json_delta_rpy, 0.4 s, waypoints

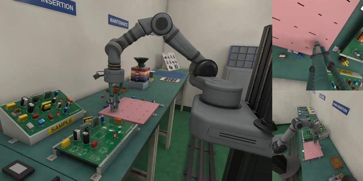R 540 14 37, 0 0 -100, -91 41 0, 18. Base. Camera 152 669 353, 36 -89 -28, -92 -39 5

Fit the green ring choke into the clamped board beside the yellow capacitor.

{"arm": {"position": {"x": -1.0, "y": 4.5, "z": 38.2}, "rotation": {"roll": 0.0, "pitch": -0.1, "yaw": 0.2}, "grip": 0.11}, "base": {"forward": 0.0, "left": -0.1, "turn_left": 0.0}}
